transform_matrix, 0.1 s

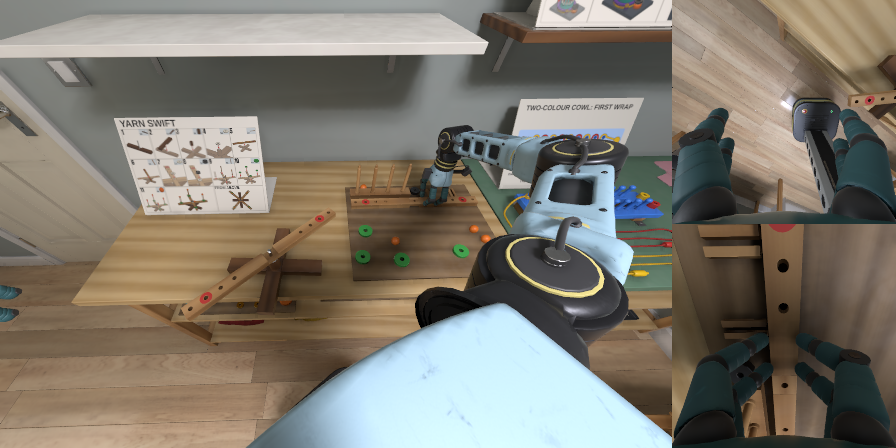R 373 -641 36, 0 0 -100, -82 57 0, 27, tips 19 -23 130, 19 20 130, -19 20 129, -19 -20 130. L 468 312 283, 0 0 -100, 0 -100 0, 112, tips 19 66 131, 19 -66 131, -19 -66 131, -19 66 131. Base. Head -37 51. Camera 115 -47 584, 51 -38 -78, -60 -80 0
right matrix: -0.570 -0.822 -0.003 0.373 -0.822 0.570 0.004 -0.641 -0.001 0.005 -1.000 0.036; gripper: 0.027; thumb: 0.019 -0.023 0.130; index: 0.019 0.020 0.130; middle: -0.019 0.020 0.129; ring: -0.019 -0.020 0.130
left matrix: 1.000 0.000 -0.002 0.468 0.000 -1.000 0.001 0.312 -0.002 -0.001 -1.000 0.283; gripper: 0.112; thumb: 0.019 0.066 0.131; index: 0.019 -0.066 0.131; middle: -0.019 -0.066 0.131; ring: -0.019 0.066 0.131
base: 0.000 0.000 0.000
head: -0.639 0.885

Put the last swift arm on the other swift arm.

right matrix: -0.570 -0.822 0.003 0.373 -0.822 0.570 0.003 -0.641 -0.004 -0.001 -1.000 0.030; gripper: 0.039; thumb: 0.019 -0.028 0.131; index: 0.019 0.028 0.131; middle: -0.019 0.029 0.131; ring: -0.019 -0.028 0.131
left matrix: 1.000 0.000 -0.001 0.467 0.000 -1.000 0.001 0.312 -0.001 -0.001 -1.000 0.283
